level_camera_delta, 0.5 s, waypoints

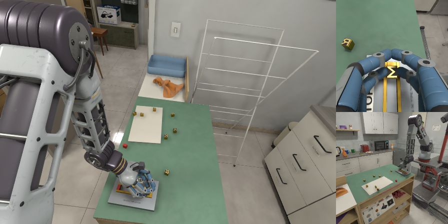R -11 666 262, 69 70 -17, -12 -13 -98, 0, tips 18 -6 145, 18 5 145, -18 15 146, -18 -15 146. Base. Camera 730, 7 68 73, 100 -10 0

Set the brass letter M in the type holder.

R501505501503500500500t500511495i500484491m500481492r500520492
